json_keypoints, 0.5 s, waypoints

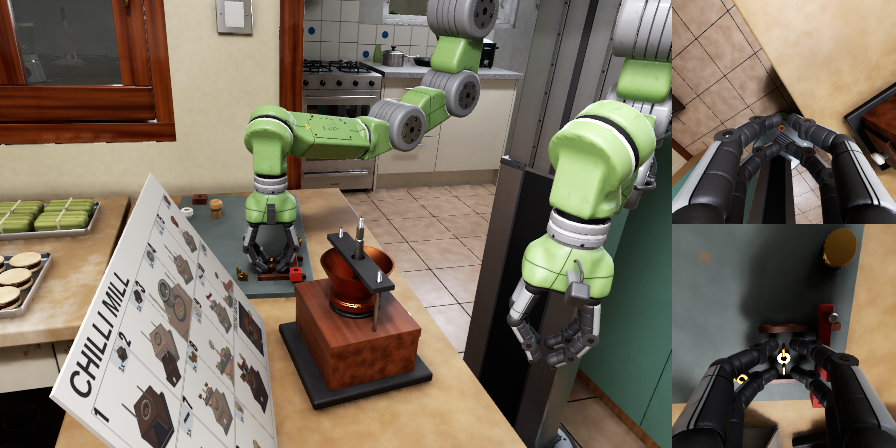R 555 -163 31, 0 0 -100, -89 46 0, 11, tips 18 -13 147, 18 14 147, -18 14 146, -18 -14 146. L 435 328 117, 0 0 -100, 59 -81 0, 4, tips 18 10 147, 18 -10 147, -18 -10 147, -18 10 147. Base. Camera 935 569 490, -53 -74 -42, -82 57 5
{"right": {"points": [555.2, -163.2, 150.9, 569.1, -170.6, 30.9, 541.5, -156.3, 30.8], "thumb": [18.2, -13.1, 146.8], "index": [18.4, 14.0, 146.8], "middle": [-18.4, 14.3, 146.5], "ring": [-18.4, -14.3, 146.4]}, "left": {"points": [435.5, 328.6, 236.6, 442.4, 318.6, 116.6, 428.2, 338.1, 116.6], "thumb": [18.4, 10.3, 146.9], "index": [18.4, -9.8, 146.6], "middle": [-18.4, -9.8, 146.6], "ring": [-18.4, 10.1, 146.8]}, "base": [0.0, 0.0, 0.000]}

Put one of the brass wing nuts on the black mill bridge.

{"right": {"points": [555.4, -161.8, 151.3, 564.3, -166.7, 31.3, 546.6, -157.4, 31.3], "thumb": [18.2, -6.2, 146.5], "index": [18.4, 5.9, 146.7], "middle": [-18.4, 4.8, 146.6], "ring": [-18.4, -5.3, 146.5]}, "left": {"points": [435.7, 328.5, 236.5, 442.4, 318.7, 116.5, 428.4, 337.8, 116.5], "thumb": [18.4, 10.1, 146.4], "index": [18.4, -10.4, 146.9], "middle": [-18.4, -10.4, 146.9], "ring": [-18.4, 11.4, 146.9]}}
